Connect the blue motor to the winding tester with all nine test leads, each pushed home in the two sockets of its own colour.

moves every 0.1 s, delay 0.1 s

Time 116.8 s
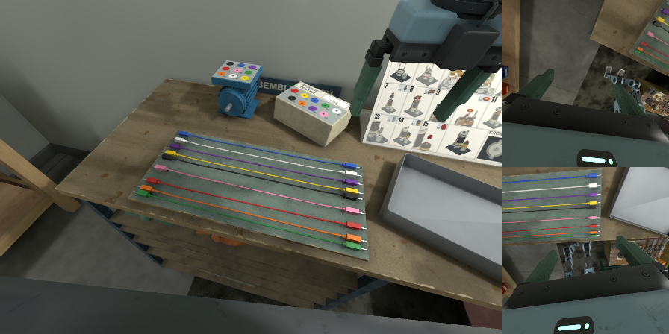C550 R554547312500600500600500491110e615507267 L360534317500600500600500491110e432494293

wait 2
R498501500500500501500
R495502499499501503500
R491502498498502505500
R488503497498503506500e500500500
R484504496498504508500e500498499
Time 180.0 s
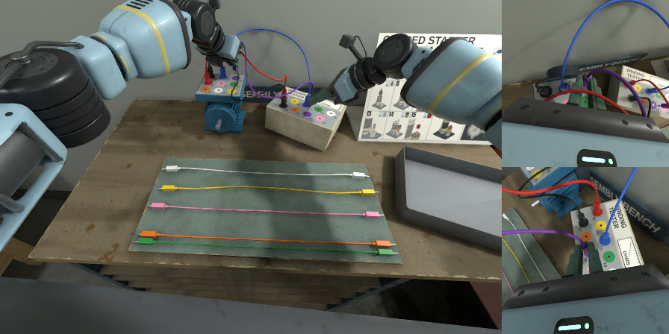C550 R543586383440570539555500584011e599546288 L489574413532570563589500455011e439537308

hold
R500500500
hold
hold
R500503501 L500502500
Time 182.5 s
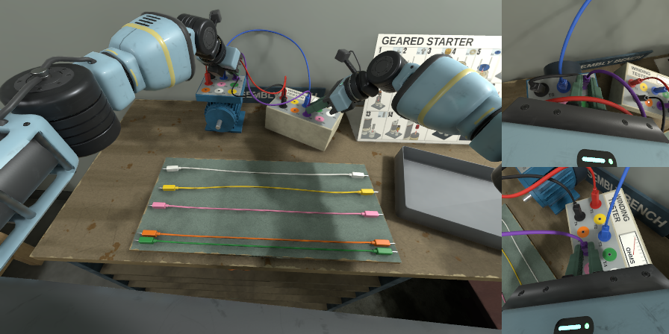C550 R544593384441570540556500583011e597550289 L489581414533570563589499455011e441542309

R500499500500499499507 L500500500500500501507
hold
R499499499500500500500
R500499499 L499498499
R503489498 L497489496
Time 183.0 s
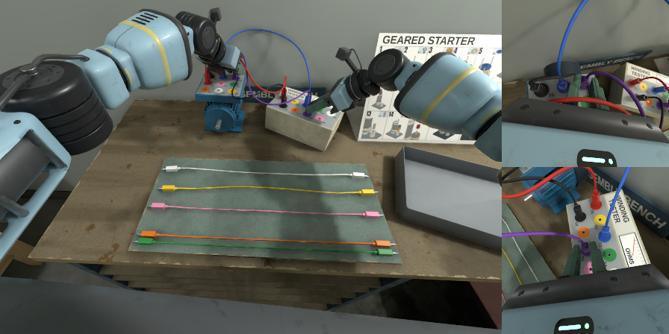C550 R543593383441570540555499583018e598549288 L489580413533570564589499455018e438541308

R509478495 L494479490e478482500
R517475489499500499500 L490480480499501501500e465478496
R524479482499499497491 L486489469498502503491
R524487476497498493500 L482498460496504507500
R519494471496497489500 L481502454494507510500
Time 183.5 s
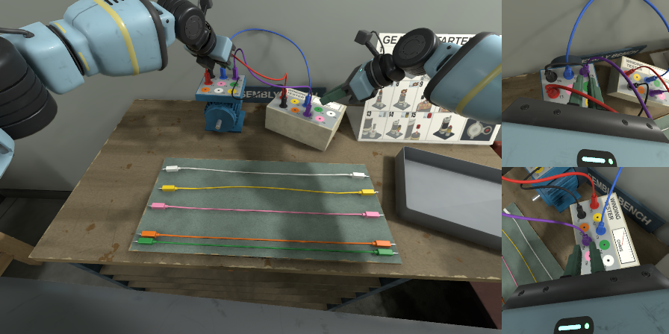C550 R552582377443572539555498584009e606543283 L483572402531572562588502453009e423533307

R513500467495496487500e518480487 L482507454492509513500
R509505465495496486500 L484510455491510514500e479489492
R507507465495496486500 L487512456490510514500e484488492
R506508465494496486500 L487512457491510515500
R506509465494496485500 L487513457491510515500
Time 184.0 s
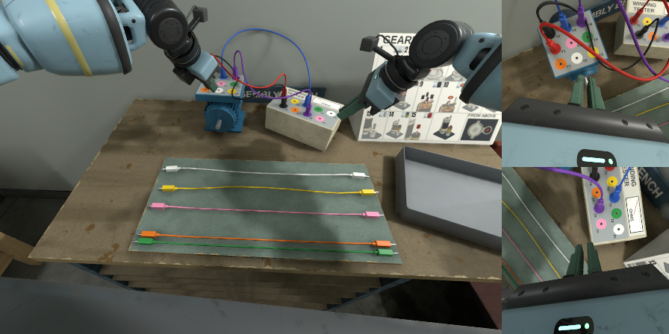C550 R558582359461587529548492588009e616534276 L474576378521586546577515438009e407525301

R506508466495496485500 L486512458490510515500
R505509465495496485500 L486512458490510515500e493493495
R505510465494496485500 L487513457491510514500e494491495
R505509465494495485500 L487513457491510514500
R505509465494495485500e500491498 L487513458491510515500
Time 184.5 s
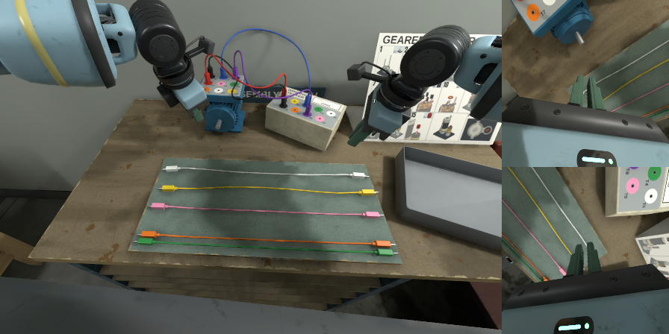C550 R561587339486597518538489592009e619528272 L467582354502595530559522423009e401521298

R505509465494496486500e498489499 L487512459491510515500
R505510465495496486500 L487513458491510515500
R504510465495496485500 L487513458491510514500
R504511465494496485500 L487515458491510514500
R504510465494496485500 L487514459491510515500e507497503
